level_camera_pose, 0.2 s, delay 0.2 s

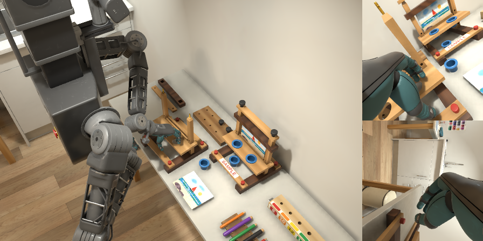R -257 1238 995, 40 58 71, -87 0 48, 10, tips 15 34 124, 21 59 125, 4 59 126, -12 60 122. L -92 1234 991, 14 99 -2, -89 12 -43, 66, tips 15 -7 125, 24 -88 126, 6 -87 125, -10 -40 66. Base. Camera 1366, -2 73 68, 100 3 0
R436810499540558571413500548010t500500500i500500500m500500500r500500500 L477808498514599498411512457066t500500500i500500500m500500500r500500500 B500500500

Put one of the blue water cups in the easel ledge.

R427808494539558571412500548010t499500500 L496811485510599494402509480066m500500501r500500501
